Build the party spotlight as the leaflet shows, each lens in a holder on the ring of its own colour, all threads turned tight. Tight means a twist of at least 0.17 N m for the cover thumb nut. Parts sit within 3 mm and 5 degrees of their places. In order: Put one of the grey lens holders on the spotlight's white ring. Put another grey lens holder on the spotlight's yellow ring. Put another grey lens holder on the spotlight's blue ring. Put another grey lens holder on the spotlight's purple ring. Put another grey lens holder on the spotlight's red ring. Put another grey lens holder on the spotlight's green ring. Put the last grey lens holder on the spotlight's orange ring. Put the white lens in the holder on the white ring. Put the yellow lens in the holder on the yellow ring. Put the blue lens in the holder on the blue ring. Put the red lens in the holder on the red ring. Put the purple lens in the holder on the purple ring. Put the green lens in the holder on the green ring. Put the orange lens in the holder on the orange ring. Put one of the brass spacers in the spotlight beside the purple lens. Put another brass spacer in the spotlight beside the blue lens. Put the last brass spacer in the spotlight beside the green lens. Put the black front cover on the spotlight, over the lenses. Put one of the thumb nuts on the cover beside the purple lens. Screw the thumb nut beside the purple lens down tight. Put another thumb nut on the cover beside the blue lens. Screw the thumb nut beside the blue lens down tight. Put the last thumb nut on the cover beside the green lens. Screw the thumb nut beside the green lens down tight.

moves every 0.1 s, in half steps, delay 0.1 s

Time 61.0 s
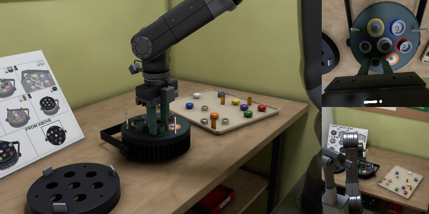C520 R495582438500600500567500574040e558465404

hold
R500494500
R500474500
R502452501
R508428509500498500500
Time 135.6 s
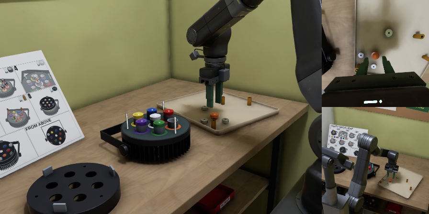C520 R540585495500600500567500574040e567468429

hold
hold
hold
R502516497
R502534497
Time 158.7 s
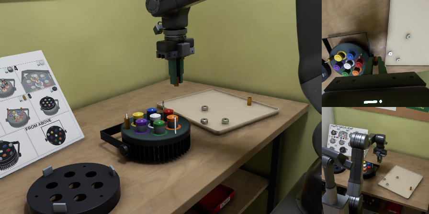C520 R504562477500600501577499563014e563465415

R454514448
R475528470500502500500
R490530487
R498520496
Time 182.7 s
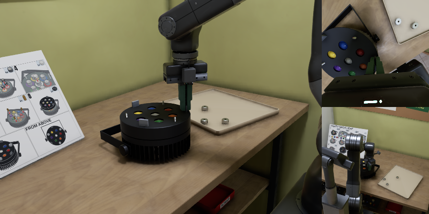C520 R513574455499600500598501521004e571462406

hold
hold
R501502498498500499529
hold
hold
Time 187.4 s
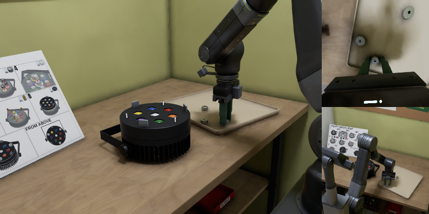C520 R547597485500600500553500585022e568468429

hold
hold
R501486498
R501466498
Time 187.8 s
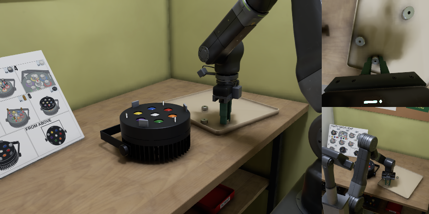C520 R547596485500600500553500585022e568467428

R497442495
R486422489500498500500
R468418482500492500500
R448428472500486500500
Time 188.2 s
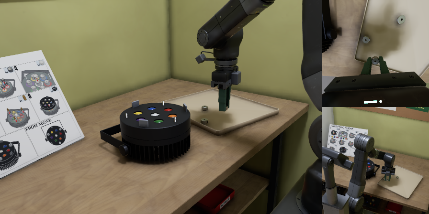C520 R544581483500600500551500586022e574463418

R432438464500482500500
R427444460500480500500
R425450459500480500500
R421456458499480502500
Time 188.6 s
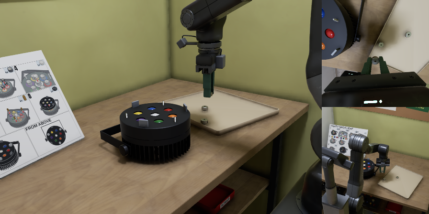C520 R528568475501600501538499593022e574462411

R417464457499478502500
R415474456500478500500
R414486455500480500500
R412494453499482502500
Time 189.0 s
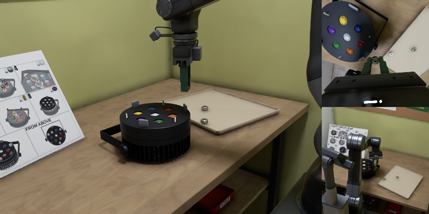C520 R509562466501600501522499597022e570462409

R412498453499482502500
R412500453499480502500
R412500453499480502500
R414500455499482502500
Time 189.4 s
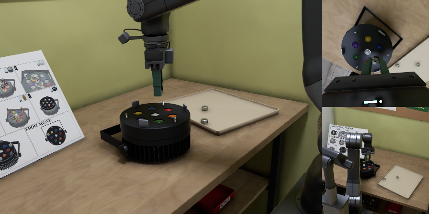C520 R490562455500600500508499600022e559465408

R419502457500482500500
R429504461500482500500
R448514472499486502500
R472528483
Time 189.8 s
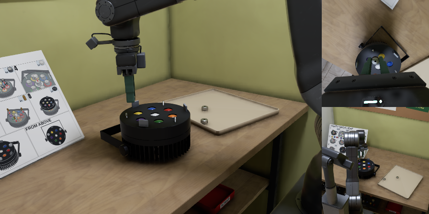C520 R474564447501600500495500600022e549469408

R489530494
R498518499
R503506500
hold
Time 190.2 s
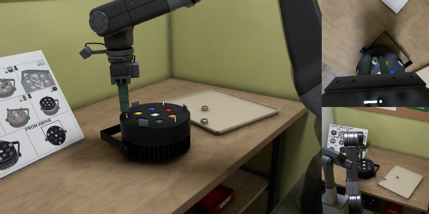C520 R472569446500600500495500600022e546470408

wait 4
R504498501
hold
hold
hold
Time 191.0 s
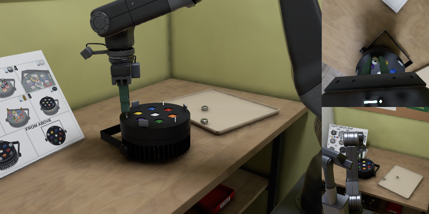C520 R473569446500600500495500600022e547470408

R504504498
R505510497
R504514498
R503514500
R503512500
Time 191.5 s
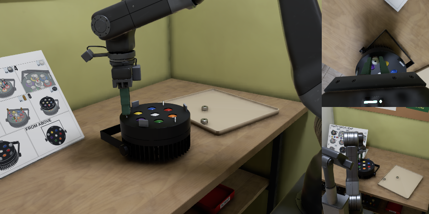C520 R473571446500600500495500600022e546470408

R503508500
hold
hold
R503502500500546500500
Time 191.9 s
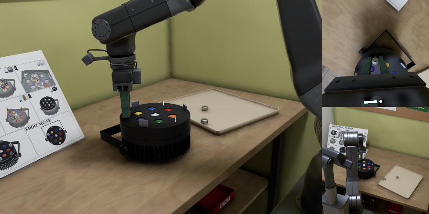C520 R473573446500600500495500600022e545471408

R503502500500592500500
R503502500500608500500
R501502498500608500500
R501502498500608500500
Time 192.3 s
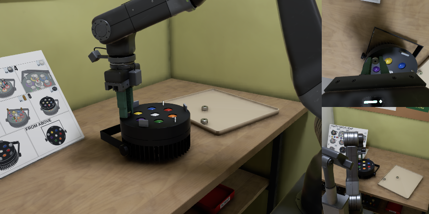C520 R473573446500600500556500583022e545471408

R501502498500610500500
R501502498500610500500
R501502498500610500500
R501502498500610500500
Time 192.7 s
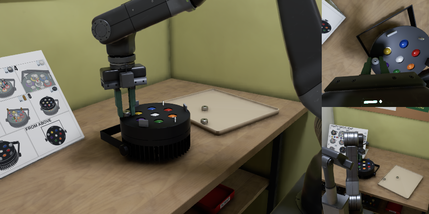C520 R473573446500600500599500516022e545471408

R501502498500608500500
R501502498500608500500
R501502498500610500500
R501500498500610500500
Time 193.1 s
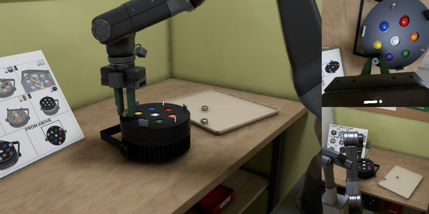C520 R473573446500600500579500439022e545471408

R503500500500610500500
R503500500500610500500
R503500500500600500500
R503500500500562500500
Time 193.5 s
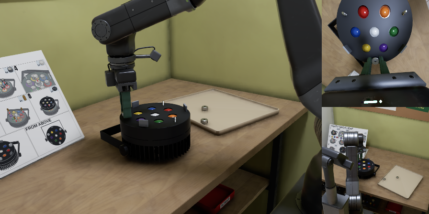C520 R473573446500600500509500400022e545471408

R501500498500522500500
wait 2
R503500500500500500510
R503500500500500500509
hold
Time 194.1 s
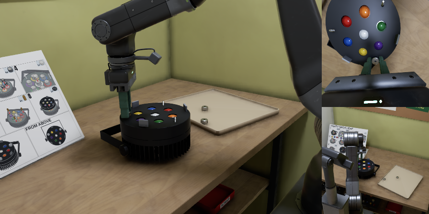C520 R473573446500600500491500400022e545471408

hold
hold
hold
R501498498500496500500
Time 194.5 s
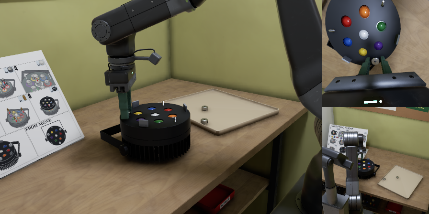C520 R473573446500600500491500400031e545471408

R503500500500484500500
R502500501500466500500
R502498501500434500500
R503498500500406500500
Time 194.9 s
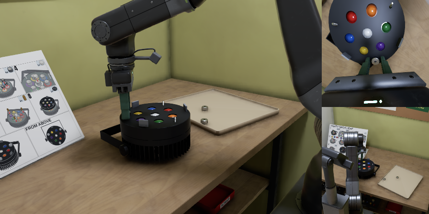C520 R473573446500600500519500402031e545471408

R503498500500394500500
R503498500500392500500
R503498500500392500500
R503498500500392500500
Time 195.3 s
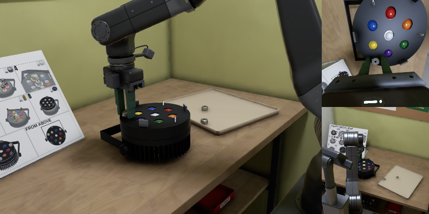C520 R473573446500600501584500446031e545471408

R503498500500392500500
R503498500500392500500
R503500500500392500500
R503500500500392500500
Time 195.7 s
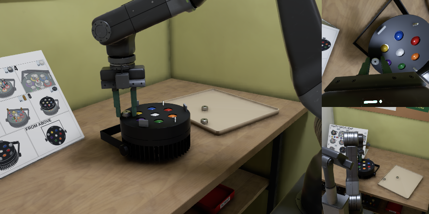C520 R473573446500600501597500525031e545471408

R503498500498392499500
R501498498498392499500
R501498498500392500500
R503498500500392500500
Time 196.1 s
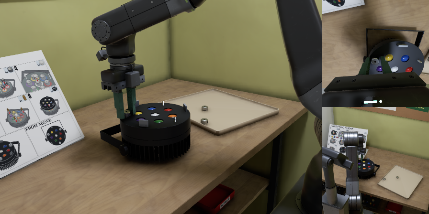C520 R473573446500600500547500588031e545471408

R503498500500392500500
R502500501500392500500
R503498500500392500500
R503498500500392500500
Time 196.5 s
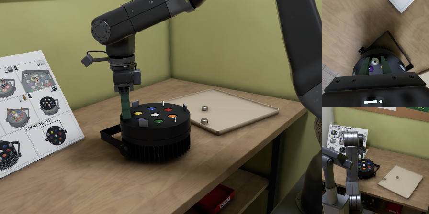C520 R473573446500600500468500595031e545471408

R503498500500390500500
R501498498500390500500
R501498498500392500500
R503498500500392500500
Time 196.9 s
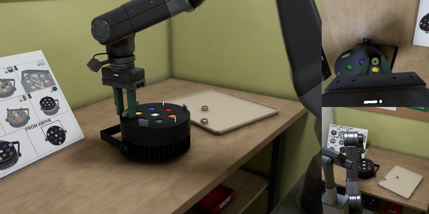C520 R473573446501600500408500540031e545471408

R503500500500392500500
R503498500500392500500
R503498500500392500500
R503498500499392502500
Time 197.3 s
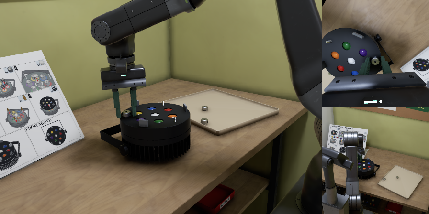C520 R473573446501600500408501460031e545471408

R503498500499392502500
R502498501500400500500
R503500500500438500500
R501500498500478500500
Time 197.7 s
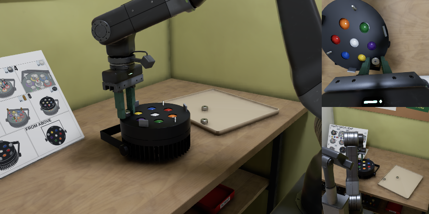C520 R473573446500600500453500412031e545471408

hold
R503498500
R503498500500500500469
hold
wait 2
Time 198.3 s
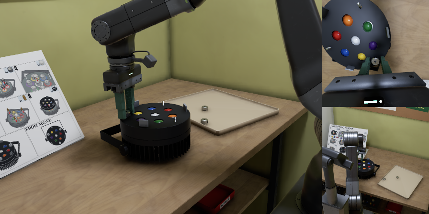C520 R473573446501600500455500411031e545471408

hold
hold
R503498500502508501500
R503498500502544501500
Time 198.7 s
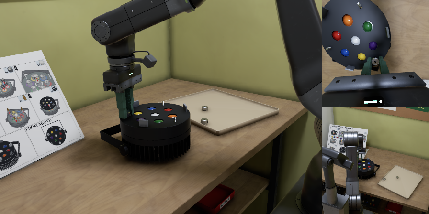C520 R473573446501600500454500411021e545471408

R503498500500582500500
R503498500500600500500
R503498500500604500500
R503498500500604500500
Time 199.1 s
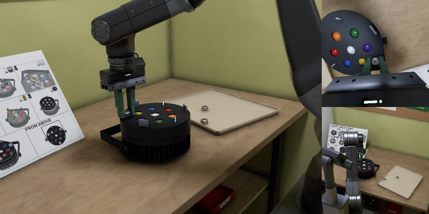C520 R473573446500600500411501454021e545471408

R503498500502604501500
R503498500502602501500
R503498500500602500500
R503498500499604502500
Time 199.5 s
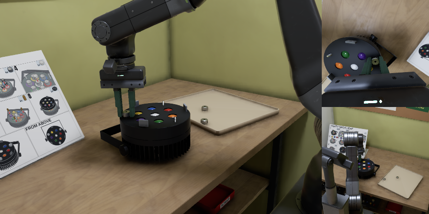C520 R473573446501600500404500529021e545471408

R503498500502604501500
R503498500500604500500
R503498500500604500500
R503498500502604501500
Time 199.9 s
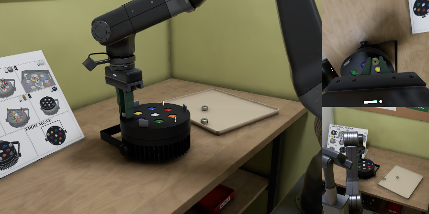C520 R473573446500600500454500589021e545471408

R503498500502604501500
R502498501500602500500
R502498501500602500500
R502498501502604501500
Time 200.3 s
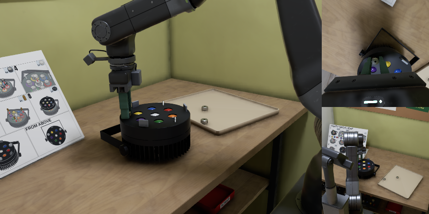C520 R473573446500600500530500595021e545471408

R502498501502604501500
R502498501502604501500
R502498501500604500500
R502498501500604500500
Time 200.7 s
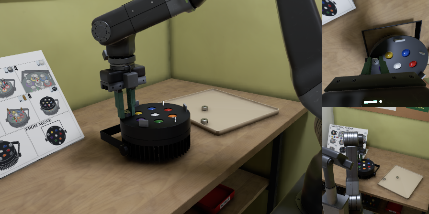C520 R473573446500600500589500546021e545471408

R502498501502602501500
R502498501502602501500
R502498501500604500500
R502498501500604500500
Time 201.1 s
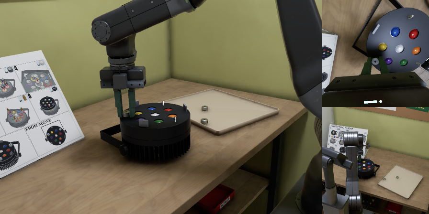C520 R473573446500600500595500470021e545471408

R502496501500604500500
R503496500502604501500
R503496500502604501500
R503496500500604500500
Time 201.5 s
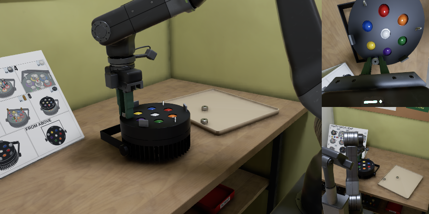C520 R473573446500600500546500411021e545471408

R503496500500596500500
R503496500500560500500
hold
hold
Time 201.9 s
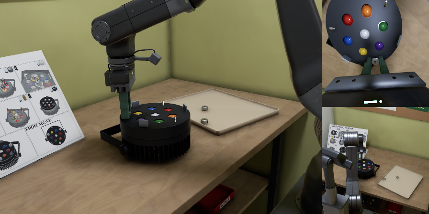C520 R473573446500600500491500400021e545471408

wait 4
R503494500
hold
hold
R503494500500500500510
hold
hold
hold
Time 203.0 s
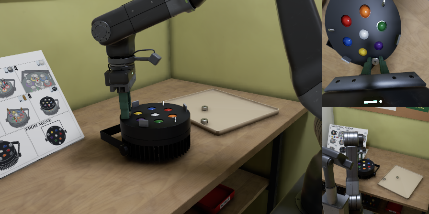C520 R473573446500600500492500400025e545471408

hold
hold
R503500500500492500500
R503500500502478501500
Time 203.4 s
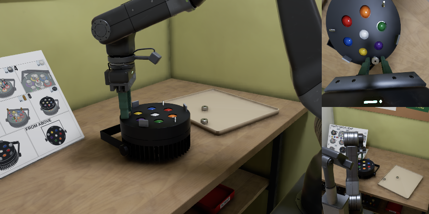C520 R473573446500600500492500400031e545471408

R503500500500450500500
R503500500500418500500
R503498500500400500500
R501498498500394500500
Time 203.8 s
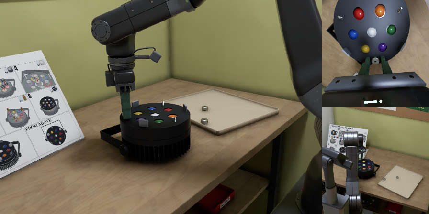C520 R473573446500600500538500408031e545471408

R501498498500392500500
R503498500500390500500
R503498500500392500500
R503498500500392500500
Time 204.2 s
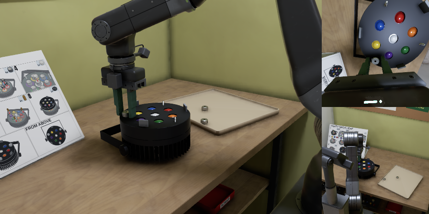C520 R473573446500600500594500465031e545471408

R503500500500392500500
R503498500500392500500
R503498500500392500500
R503498500500392500500
